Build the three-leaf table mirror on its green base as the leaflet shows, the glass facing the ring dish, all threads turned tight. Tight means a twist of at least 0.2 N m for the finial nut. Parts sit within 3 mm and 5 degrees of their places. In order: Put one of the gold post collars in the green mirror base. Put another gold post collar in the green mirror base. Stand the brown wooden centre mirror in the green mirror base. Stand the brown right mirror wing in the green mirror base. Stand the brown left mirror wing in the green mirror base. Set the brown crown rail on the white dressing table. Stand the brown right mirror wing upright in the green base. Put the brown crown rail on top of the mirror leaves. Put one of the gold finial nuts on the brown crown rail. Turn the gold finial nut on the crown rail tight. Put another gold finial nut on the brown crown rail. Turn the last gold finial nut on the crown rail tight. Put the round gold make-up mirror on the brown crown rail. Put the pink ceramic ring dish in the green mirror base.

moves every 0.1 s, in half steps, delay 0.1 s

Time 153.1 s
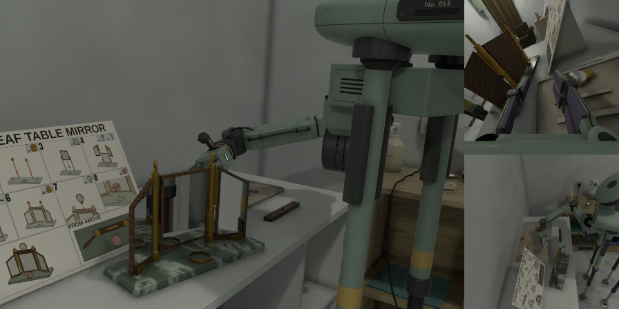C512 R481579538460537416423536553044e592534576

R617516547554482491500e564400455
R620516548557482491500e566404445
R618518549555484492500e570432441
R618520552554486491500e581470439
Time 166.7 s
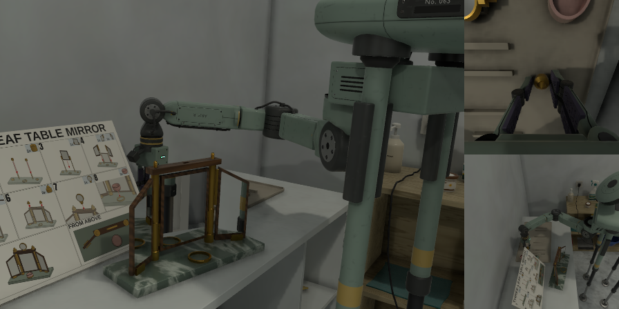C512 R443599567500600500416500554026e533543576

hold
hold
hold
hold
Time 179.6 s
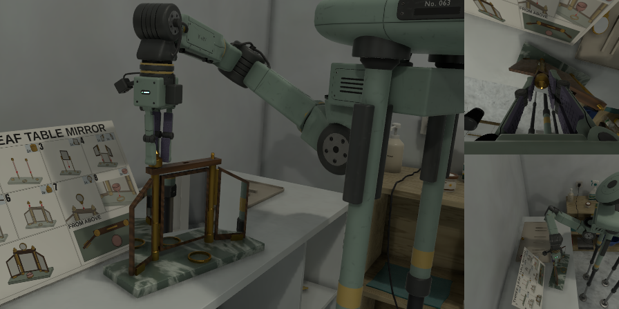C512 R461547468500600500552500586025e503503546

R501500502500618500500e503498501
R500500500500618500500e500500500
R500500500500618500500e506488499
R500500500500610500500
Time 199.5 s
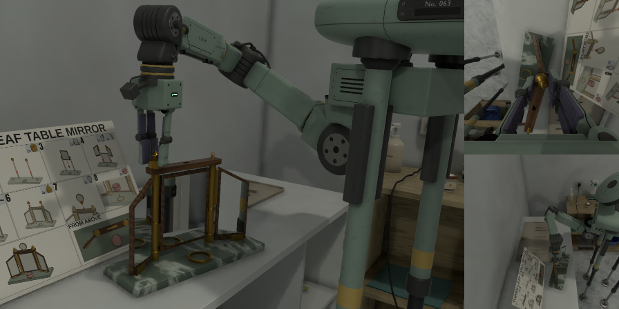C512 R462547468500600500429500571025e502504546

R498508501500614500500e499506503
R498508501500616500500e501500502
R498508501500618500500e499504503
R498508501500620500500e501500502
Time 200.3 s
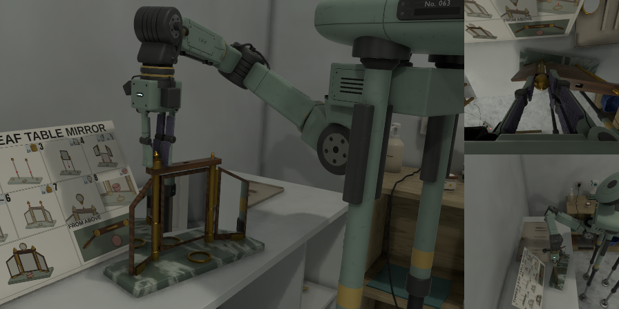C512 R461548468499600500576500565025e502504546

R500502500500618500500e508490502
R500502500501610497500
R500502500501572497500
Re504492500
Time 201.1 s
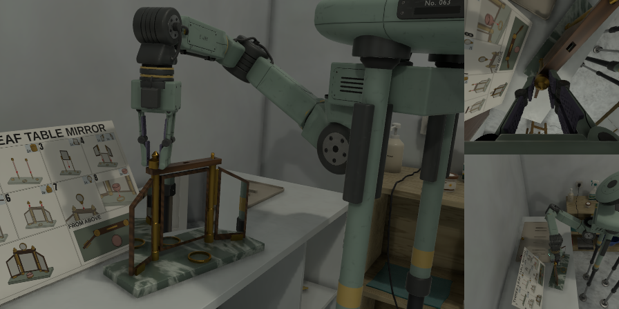C512 R461548468500600500599500487024e505500546

R500500500500500500508
hold
hold
R500500500500492500500
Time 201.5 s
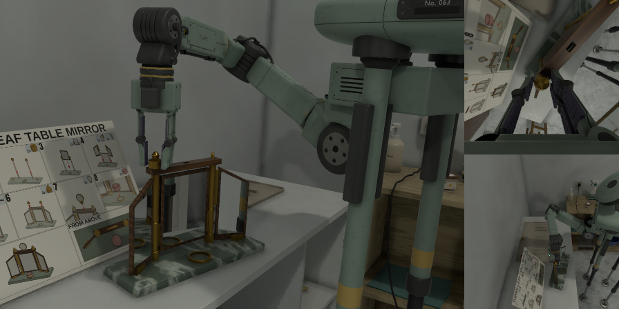C512 R461548468500600500599500487033e505500546

R500496500500452500500
R500494500500406500500
R500494500500380500500e470554503
R500498500501378502500
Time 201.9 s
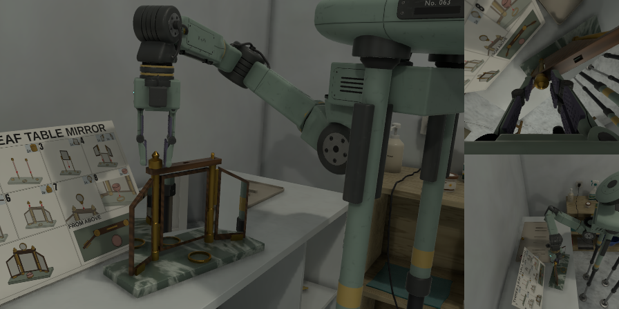C512 R461547468500600500591500541033e501506547

R500500500501376502500e477542499
R500502500500374500500e487522498
R500502500502376499500e497502499
R500500500502382499483e497504499
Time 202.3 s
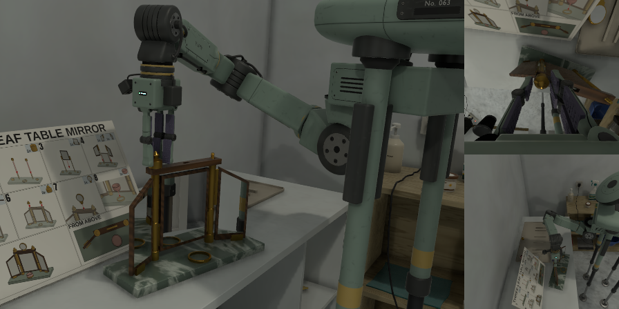C512 R461547468500600500526500597033e498512547

R500498500500424500500
R500500500
R500500500500496500500
hold
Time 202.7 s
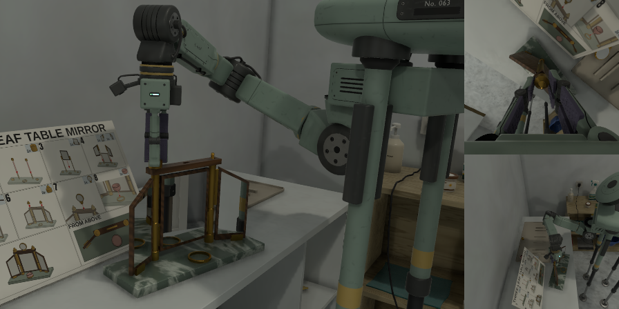C512 R461547468500600500492500600025e497513546

hold
R501500502500508500500
R501504502500550500500
R501508502500596500500
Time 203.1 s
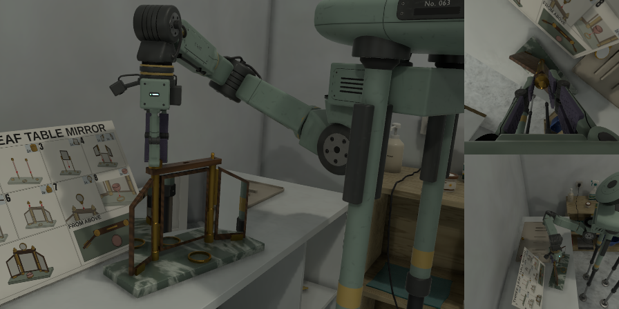C512 R461547468500600500504500600025e498512547

R501508502500622500500
R503508501499628498500e525458500
R499506503499628498500e512482500
R500504500501630497500e496502497
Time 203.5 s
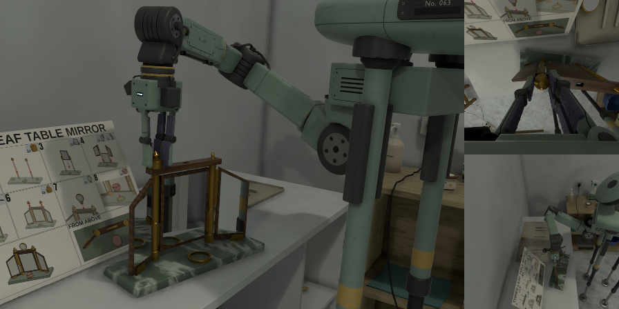C512 R461548468499600499579501562025e503504547

R500502500501628497500e503490496
R500502500500618500500
R500502500500578500500
hold
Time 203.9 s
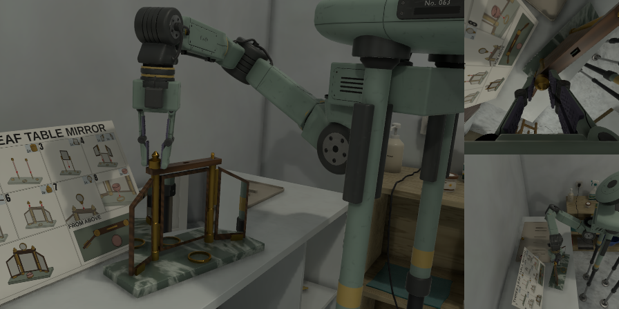C512 R461548468499600500599501490025e505499546

R500500500499508498500
hold
hold
R500500500500500500514
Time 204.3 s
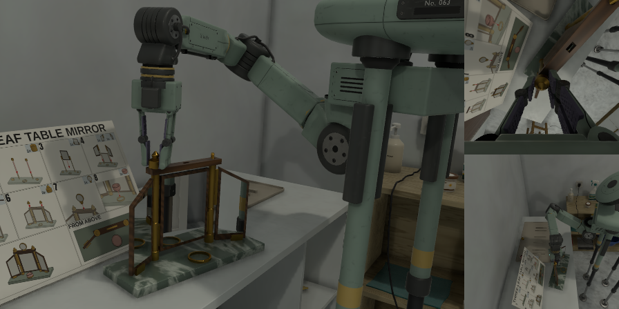C512 R461548468499600500599501487024e506499546

hold
hold
hold
hold
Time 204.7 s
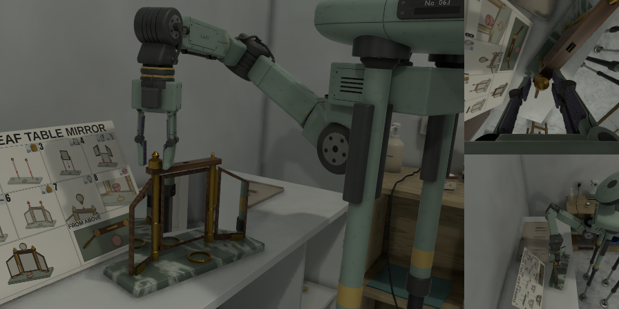C512 R461548468499600500599501487039e506499546

hold
R500486500
R498470501500498500508
R497452511498492501500e505496502
R493444524497482504500e510502510
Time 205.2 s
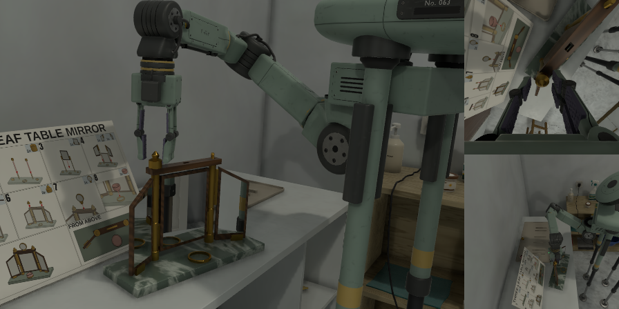C512 R461543468499600500599501489039e506498546

R488446548498468508500e520512528
R485456568498454513500e526524543
R482474588497446515500e535544559
R478488601498442517500e538558566
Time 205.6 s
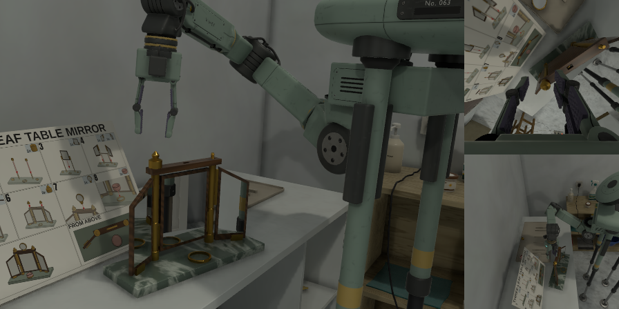C512 R458533482491600496598509519047e512503555

R480504609501442518500e547562565
R482512613502442517500e563544561
R485524613506444515500e574534555
R486530615507446512500e576524547
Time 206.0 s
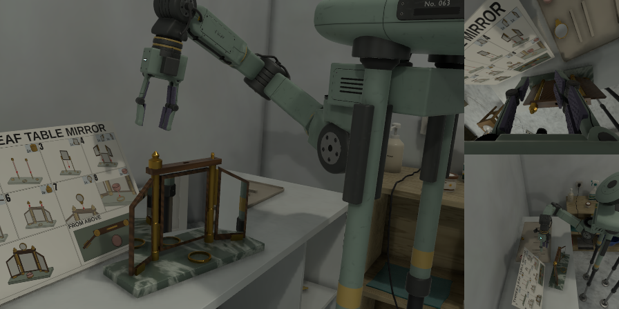C512 R454535505482598491581520556047e524513567

R489540616509446509500e570526539
R490544615510448506500e563522531
R491548612511448503500e546532525
R492552610513450499500e541514516
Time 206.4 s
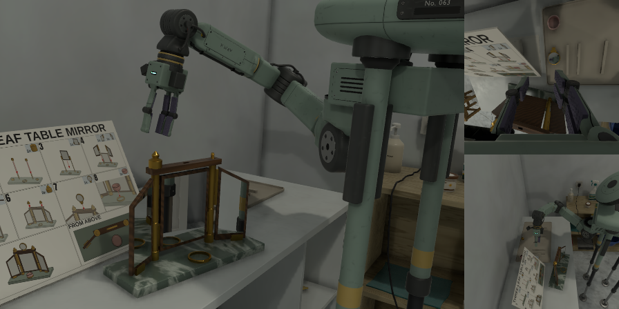C512 R452544529482598490553518583047e537519574

R493556607514450497500e532514512
R493556607513448495500
R494558604511448494500
R493560602512448493500e509508504
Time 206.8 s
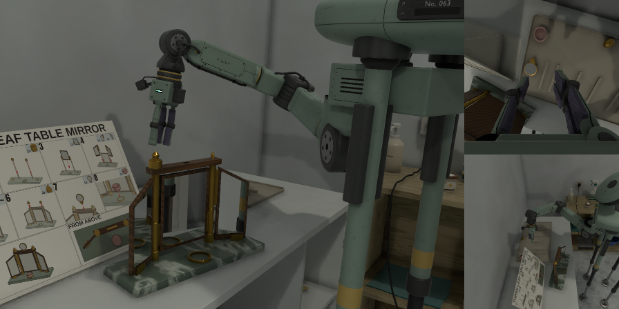C512 R451556551488599492520510598047e541524577

R491562603512446493500e505502502
R491560603512446493500
R491562603510446492500
R489562600508448493500
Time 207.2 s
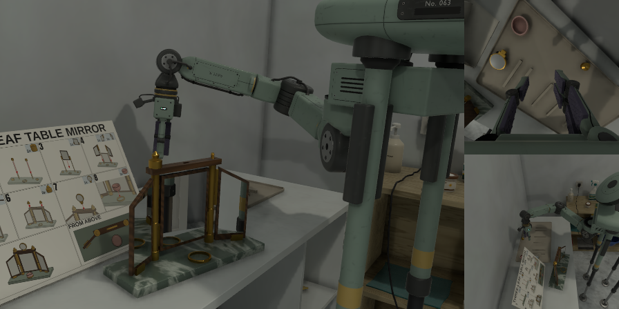C512 R449569572496600496482503598047e540527577

R488560598507448496500
R486558595507448496500
R486556590505450497500
R485550581504456498500
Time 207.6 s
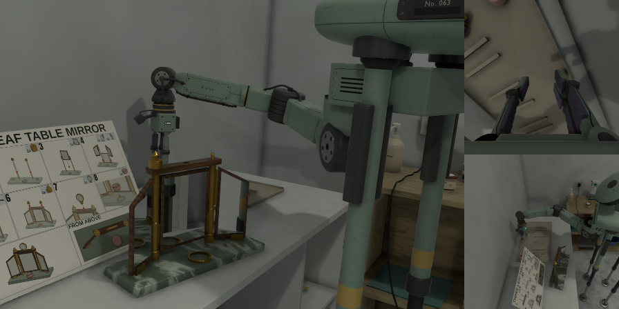C512 R447581592500600498448502585047e535533576

R489538563504466500500
R491524542503476501500
R493512520503486501500
hold
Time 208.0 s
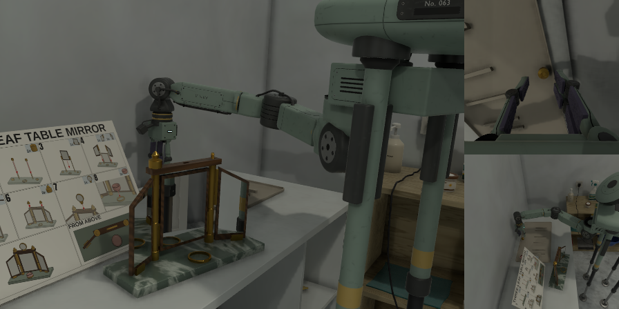C512 R445587602501600499433501574047e530535575

hold
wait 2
R500500500
R500504500
R500514500
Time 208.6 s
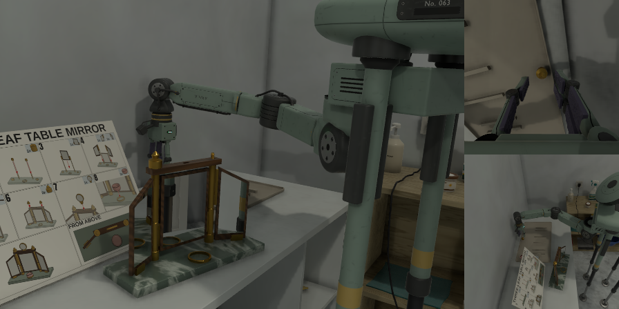C512 R445587602500600500433500574047e531535575

R500524500
R501534502
R501536502500502500500
R500534500
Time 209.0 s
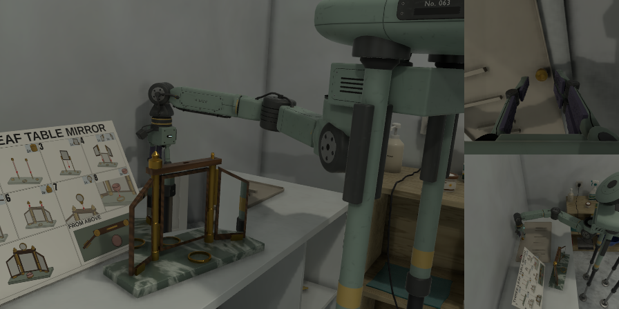C512 R445592602500600500433501574047e531538576

R500526500
R500518500
R500512500501500502468
hold
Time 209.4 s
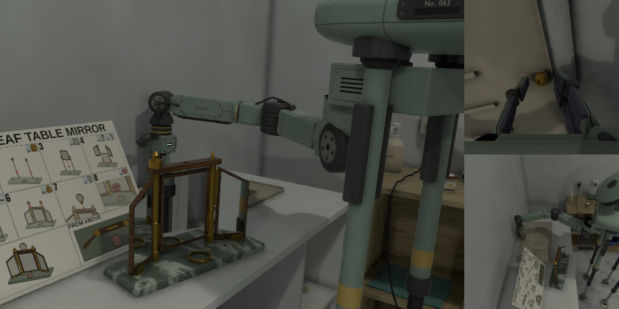C512 R445597602500600500433500575047e531540576

R500500500500500500500
hold
hold
hold
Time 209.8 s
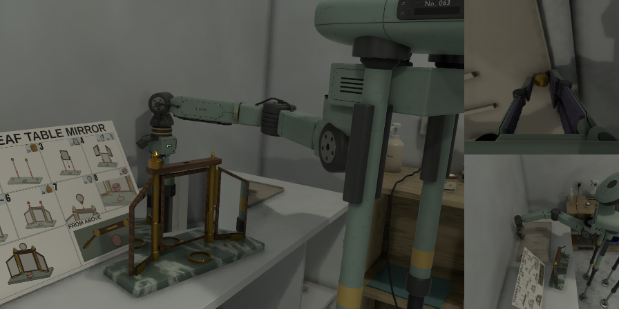C512 R445598602500600500433500574025e531540576

hold
hold
hold
hold
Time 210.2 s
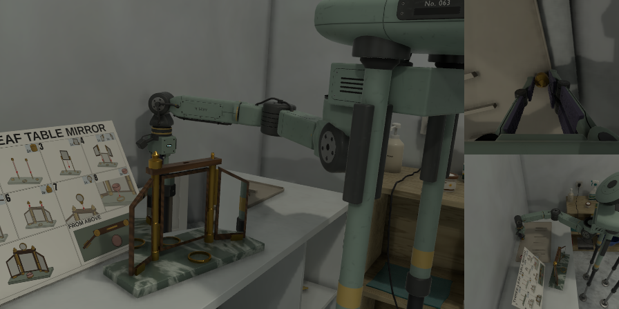C512 R445598602500600500433500574025e531540576

R502488499
R503476496500496500500
R507460492500488496500
R513450482500476491500
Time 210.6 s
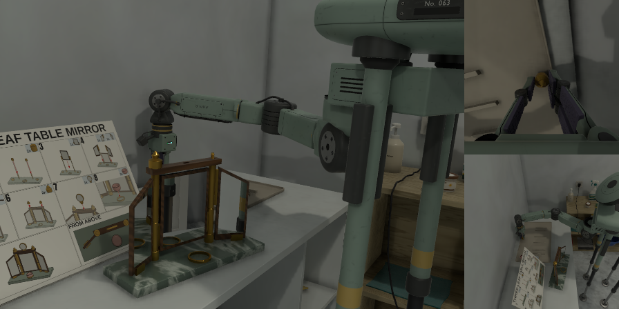C512 R446593602501600500431501572025e532538576

R522438474498460488500
R529432470495444487500
R535420476492432490500e512446498
R532414483490428494500e517428493
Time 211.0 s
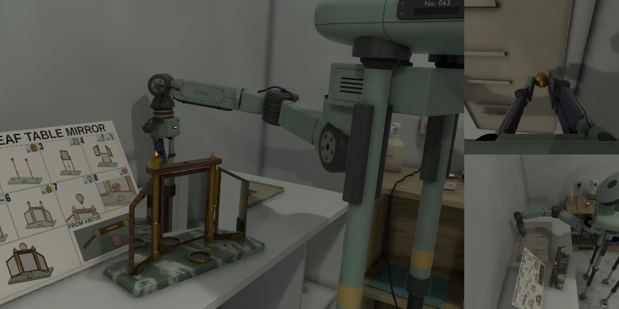C512 R451579596509600500410508542025e533530575

R528412493488432500500e520428491
R521420500489442504500
R514436504490454508500
R507452505494468506500
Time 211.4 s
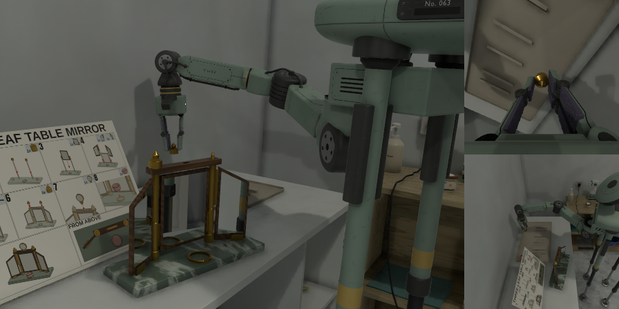C512 R456563596507600496400507500025e537519574

R505474504496484502500
hold
hold
hold
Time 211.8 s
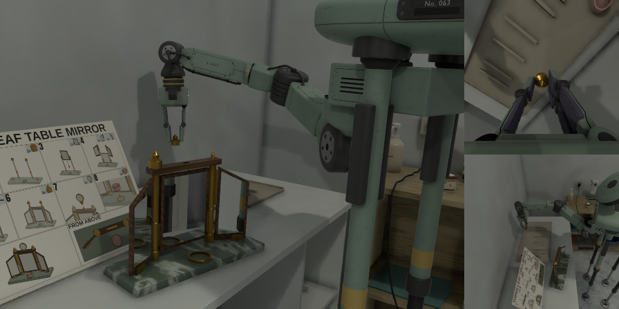C512 R456560596507600495400506493025e537518574

hold
B497500501
B489499506
B477497513
R503496496501500502500 B464494520
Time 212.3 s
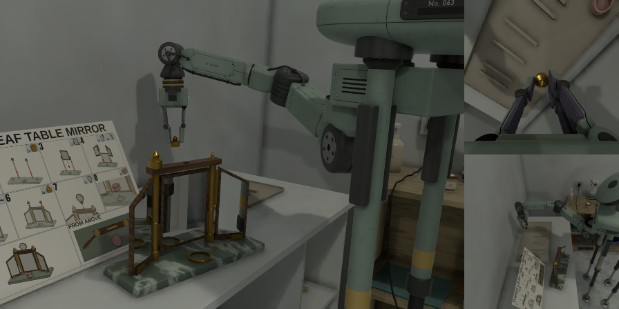C512 R457560591507600495401506492025e538518570

B453492525
B445491529
B439490533
B435489536
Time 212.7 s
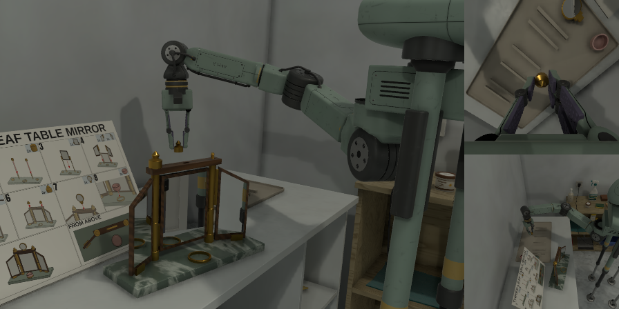C512 R463560565507600495402506483025e546518551

B434489536
B434489536
B437489534
B444490531
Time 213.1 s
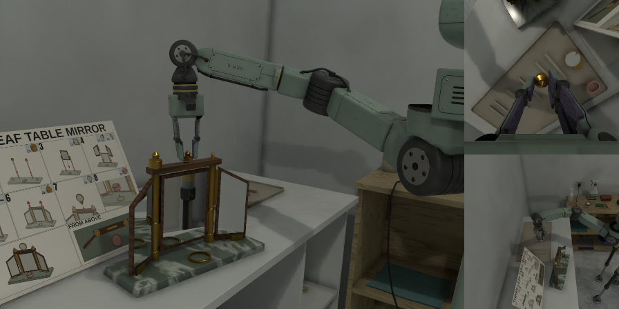C512 R474559533507600497404506473025e557518528

B450492528
B461494521
B472496515
B485498509
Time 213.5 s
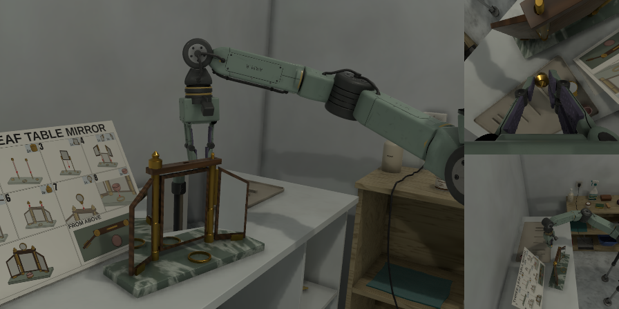C512 R482559513507600497406506467025e566518514

hold
hold
hold
hold
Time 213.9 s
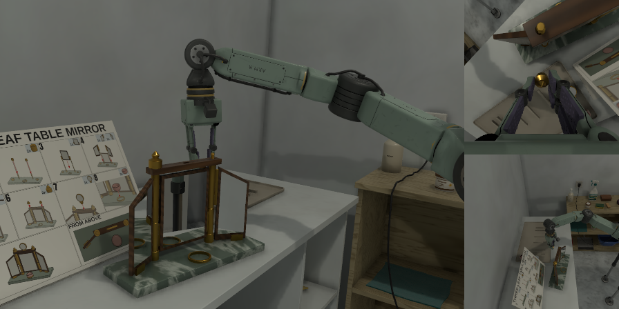C512 R482560512507600497406506467025e566518513

hold
hold
hold
R501484498499490502500
R504468493495478505500
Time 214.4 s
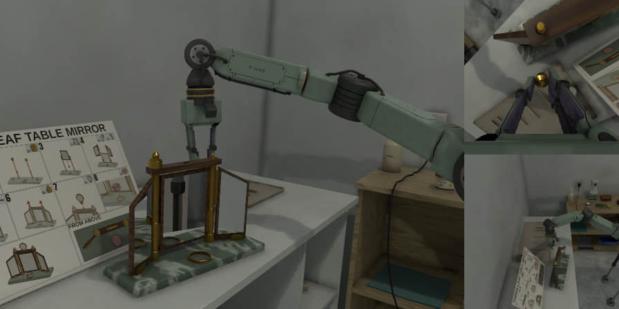C512 R482560512507600497406506466025e566517513

R507448488494462510500
R508436482494448512500
R511428469497436513500
R516432455500428510500
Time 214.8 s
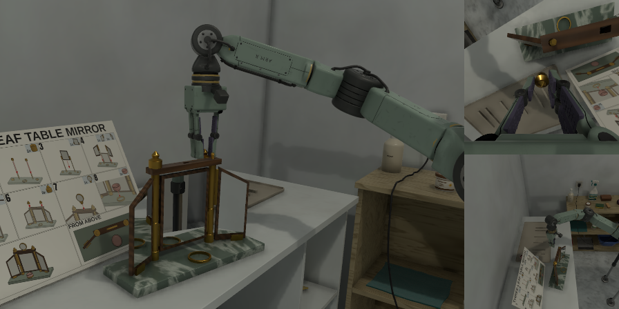C512 R484549509501600494421497439025e570513513

R518450444503432505500
R515468443507442503500
R515484449508456500500
R512496462505472497500
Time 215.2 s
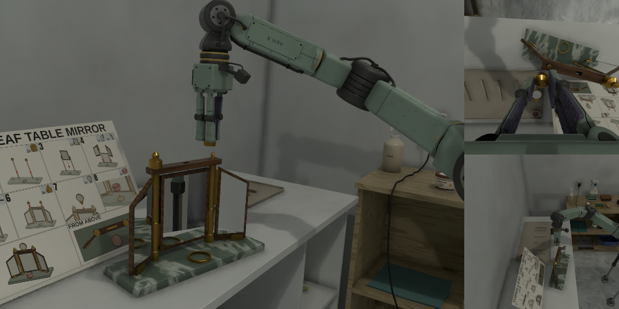C512 R487539497499600498456498410025e571510513

R508500480503486497500
hold
R500500500500500500500
hold
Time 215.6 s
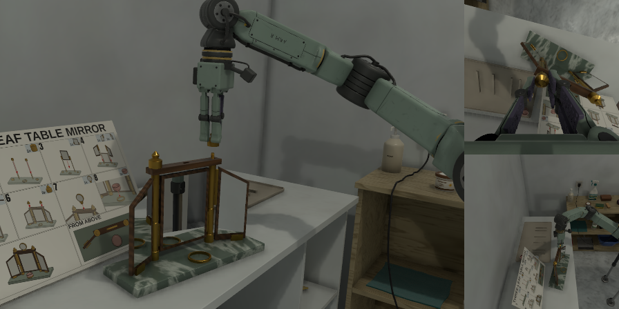C512 R488539494500600501465501406025e571510512

hold
hold
R500506500
R500514500
R500518500
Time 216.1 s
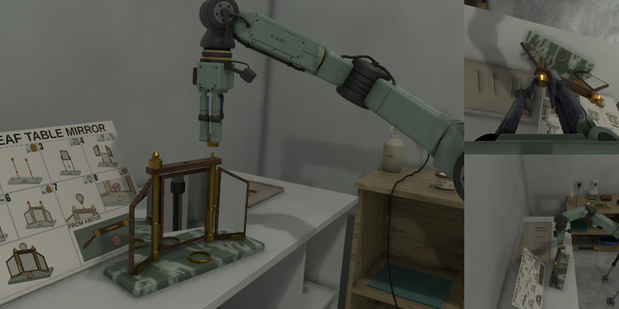C512 R488540494500600500465500406025e571510513

R502520500
R502518500
R500516502
R500512500
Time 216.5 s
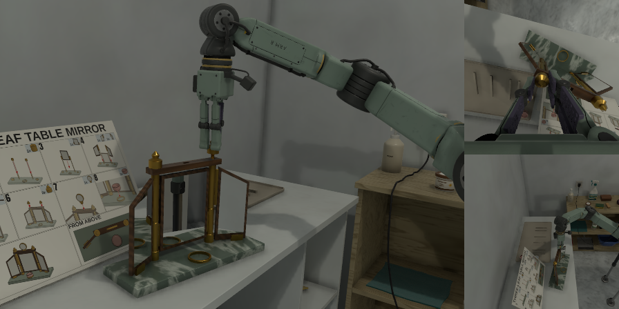C512 R488544494500600500465500406025e571512514

R500508500
hold
hold
R500502500500548500500
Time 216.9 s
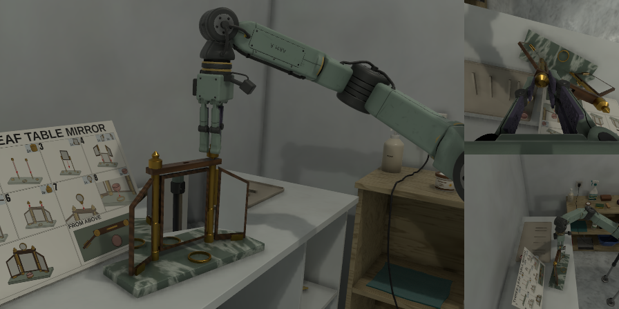C512 R488545494500600500465500407025e572513514

R500502500498598500500
R500502500498620500500
R500502500500622500500
R500502500500624500500
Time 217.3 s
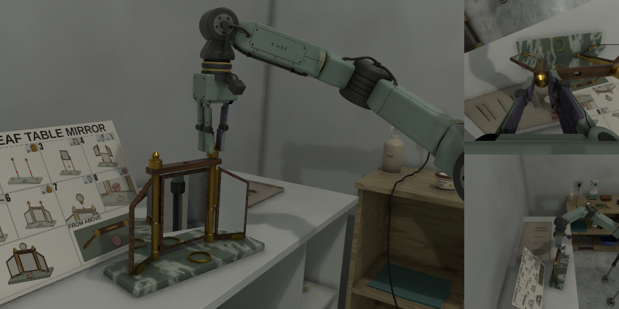C512 R488545494500600500410500457025e573509513

R500502500500624500500
R500502500500624500500
R500502500500622500500
R500502500500622500500e503490497
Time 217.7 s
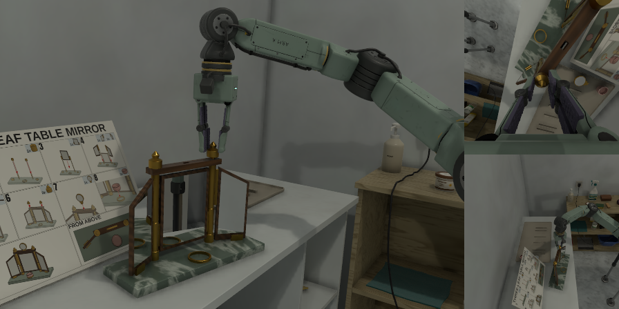C512 R488545494500600500410500543025e575504511

R500502500500624500500
R500502500500622500500e500502500
R500502500500622500500
R500502500498622500500e500502502
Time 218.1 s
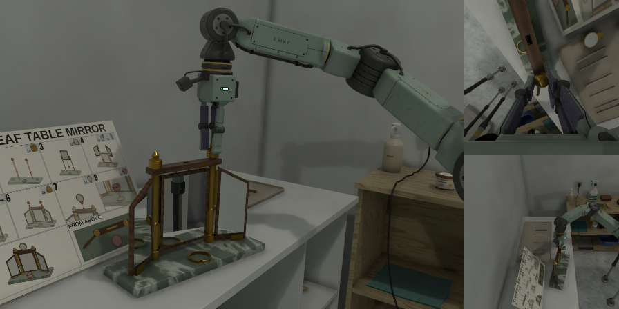C512 R488545494500600500475500597025e575503511

R500502500500622500500e499506504
R500502500500624500500
R500502500500624500500e499506502
R500502500500624500500
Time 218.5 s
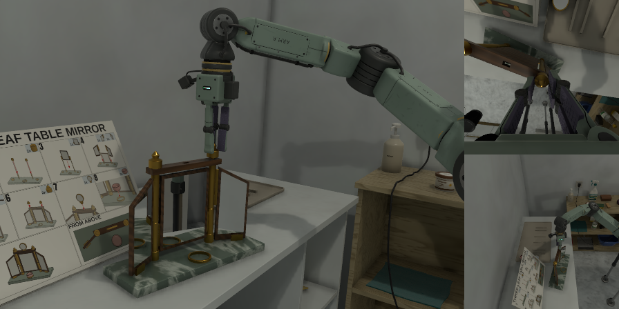C512 R488545494500600500558500581025e575503511

R500502500498624500500e500502500
R500502500498624500500e500500500
R500502500498624500500e500500500
R500502500500624500500e499504502
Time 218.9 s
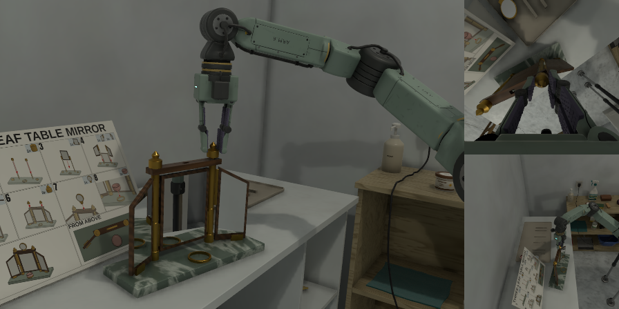C512 R488545494500600500600500505025e575502511

R500502500500622500500
R500502500500622500500
R500502500500614500500e501494498
R500502500500576500500
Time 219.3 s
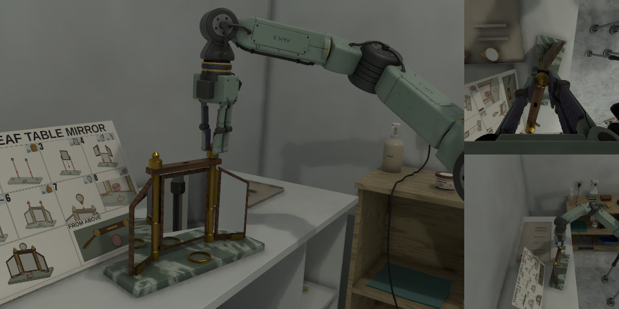C512 R488545494500600500570500429025e576501510

hold
R500502500500506500500
hold
hold
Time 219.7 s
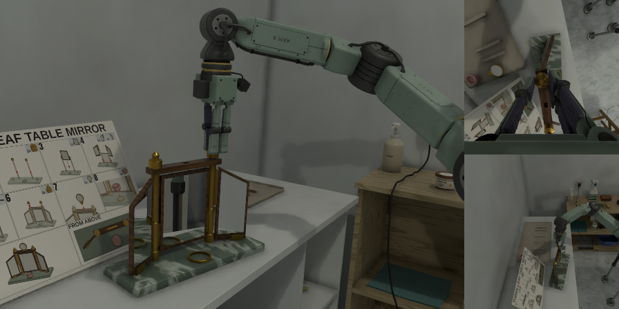C512 R488545494500600500559500419025e575501510

R500502500500498500510
R500502500500498500507
hold
hold
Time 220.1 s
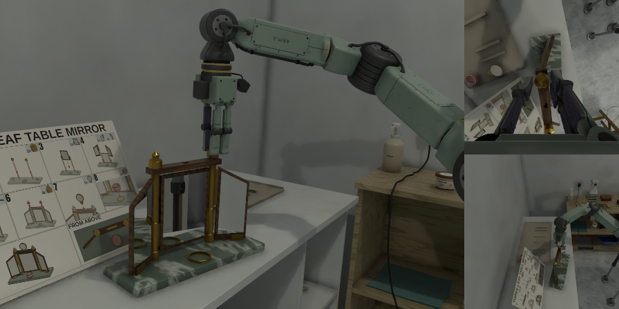C512 R488545494500600500560500420032e576501510

R500500500500492500500
R500504500500454500500e496518507
R500506500500412500500
R500504498498390500500
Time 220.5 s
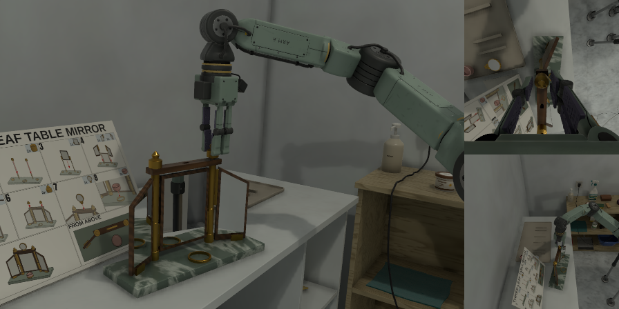C512 R488546494500600500582500442032e575504512

R500500500500386500500
R500500500500384500500
R500500500500386500500
R500500500500384500500
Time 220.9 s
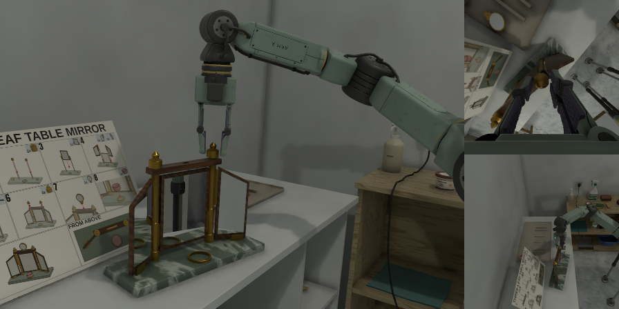C512 R488546494500600500598500521032e573509513

R500500498500386500500
R500500500500382500500e487528505
R500500500500384500500e497512503
R500502500500384500500e502498500
